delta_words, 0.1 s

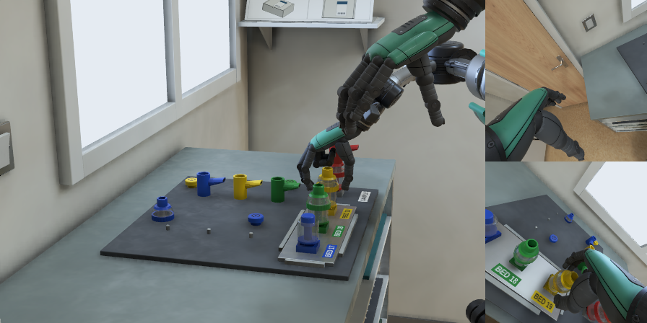R 165 473 1460, 1 100 1, -98 1 19, 55, tips 15 12 124, 23 82 125, 7 82 125, -10 40 65, -22 39 59. L 184 216 926, 1 100 0, 99 -1 11, 96, tips 15 12 123, 21 -106 124, 4 -106 125, -13 -107 122, -28 -104 102. Base. Camera 553, 0 28 96, 100 2 0

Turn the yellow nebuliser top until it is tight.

R down 1 away 1 ccw 27 close 1t500502500i500498500m500499500r500500500l500500500 L right 0 B500500500
